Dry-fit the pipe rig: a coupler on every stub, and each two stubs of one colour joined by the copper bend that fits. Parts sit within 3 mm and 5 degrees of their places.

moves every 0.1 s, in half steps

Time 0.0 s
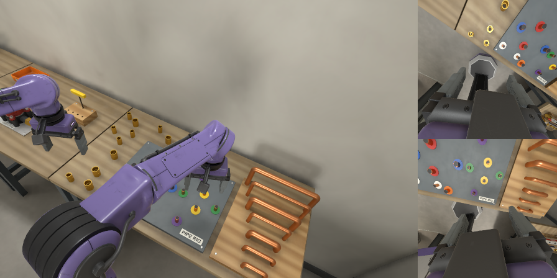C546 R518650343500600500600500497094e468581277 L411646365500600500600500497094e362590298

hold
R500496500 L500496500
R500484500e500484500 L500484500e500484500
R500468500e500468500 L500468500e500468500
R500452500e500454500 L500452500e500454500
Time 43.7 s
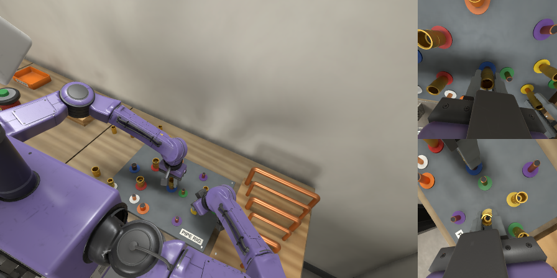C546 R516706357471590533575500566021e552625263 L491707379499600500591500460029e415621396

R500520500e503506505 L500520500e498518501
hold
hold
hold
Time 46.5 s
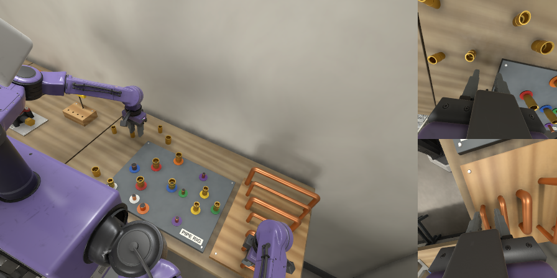C546 R563700308495600503547500588031e529632232 L441702443500600500591500459037e369621411

R553500448494488487500 L439520577e479516499
R537500465496492491500 L459514553e488512499
R518502483 L480506527e493508499
R506502493
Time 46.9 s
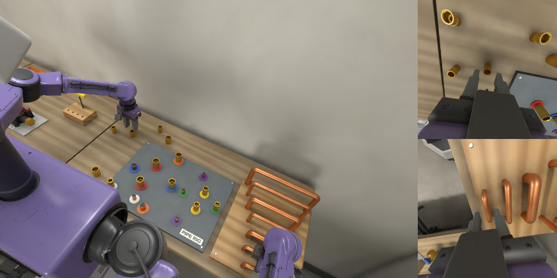C546 R569700302500600500543500590031e526632230 L434704451500600500591500459037e366624410

hold
hold
hold
R498522501 L499526498
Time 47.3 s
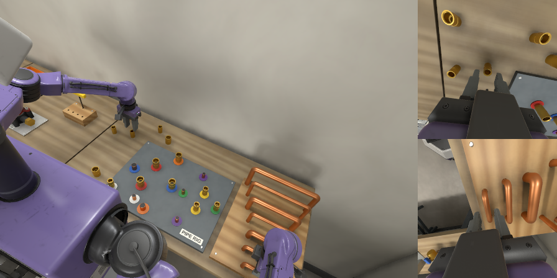C546 R569700302500600500543500590031e526632230 L435704451500600500591500460037e366624410

R499546503 L501550497
R501558502 L501566497
R503554501 L502560499
R502536499 L500540500
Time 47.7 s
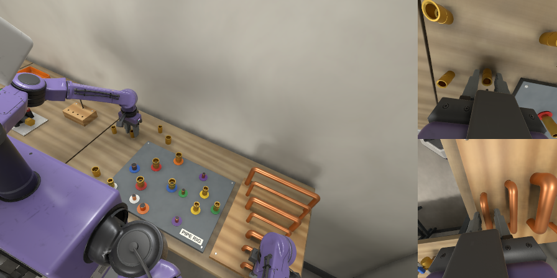C546 R569710302500600500543500590031e528633232 L435715451500600500591500460037e368628410

L499518498500498500500
R497502499
R497498499500500500469 L499498498500500500464
R500500500 L500498500
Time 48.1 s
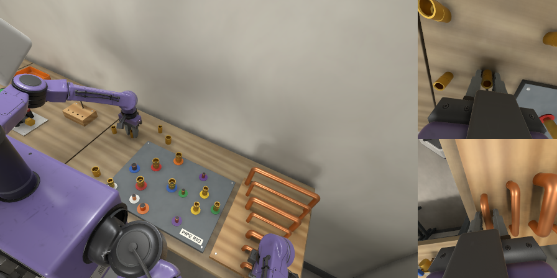C546 R569711302500600500543500590014e528633232 L435716451500600500592500460021e369629410

hold
hold
hold
hold
R500474500 L502482499e494496501
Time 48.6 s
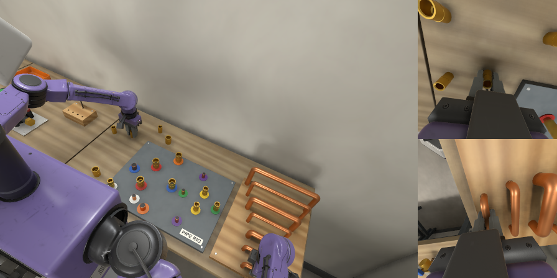C546 R569711302500600500543500590013e528633232 L435716451500600500592500460021e369629410

R498446501 L500462496e485486501
R495422504500502500500 L503442483e478474501
R490414511500508500500 L505434469500502500500
R479422525500518500500 L512446446500504500500
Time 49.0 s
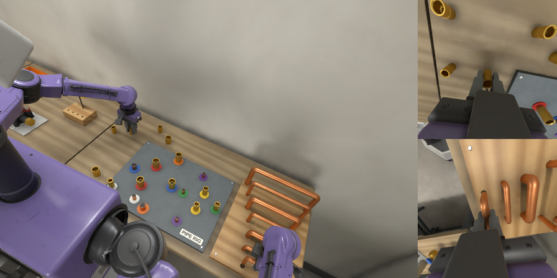C546 R568697303500600500546500589013e527632231 L436706447500600501591500459021e366625410

R469438541500530500500 L518460430500506500500
R460464552500536500500 L520476420498508501500
R458486557500540500500 L520484415498508501500e488486499
R457498558500542500500 L520488415498508501500
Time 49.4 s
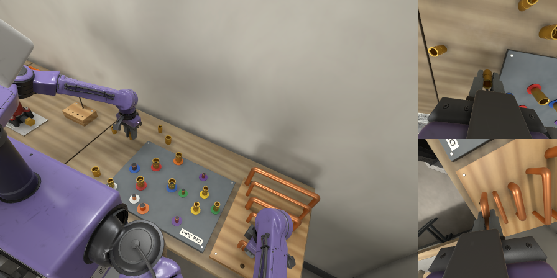C546 R561691312500600500565500576013e531628233 L439701433500600500589500455021e363620410

R455500559500542500500 L522488415500508500500
R454500557500542500500 L521488413500508500500
R454500557501542502500 L521486413500506500500e509490500
R454502557501542502500 L519486414498506501500e509492500
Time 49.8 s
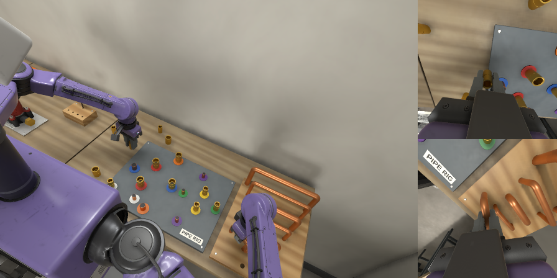C546 R553691323500600500583500556013e538625240 L443699417500600501587501451021e364617410

R455500559500542500500 L522488415497508499500e518490500
R455500559500542500500 L522488415497508499500e522484500
R455500559502542499500 L522488415500508500500e527484501
R456502556502542499500 L520488415500508500500e529484500
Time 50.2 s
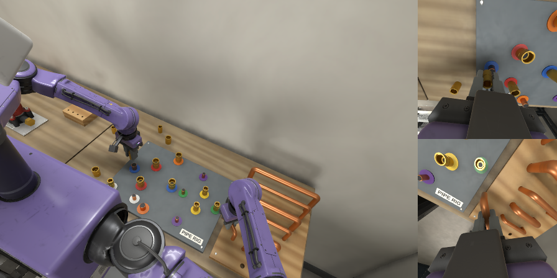C546 R545691334500600500595500532013e545624250 L447697401500600500585500447021e367615410

R456500556502542499500 L520486415500508500500e535486499
R455500559501542502500 L522486415500506500500e535486499
R455500559501544502500 L522486415500506500500e543488497
R455500559501544502500 L520488415498508501500e547488496
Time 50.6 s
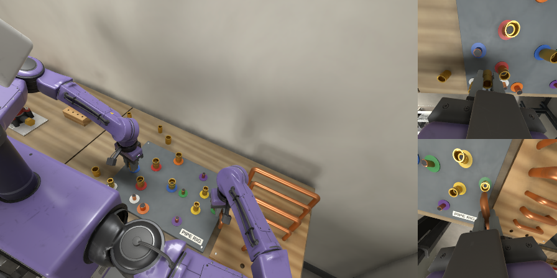C546 R537692345500600500600500505013e551623262 L451695385500600501582500443021e374612410

R457500558500542500500 L520488415498508501500e550488494
R457500558500542500500 L521490413499508498500e553486490
R454500557502542499500 L520496415499506498500e555492490
R454500557502542499500 L517514423499506498500e555506490
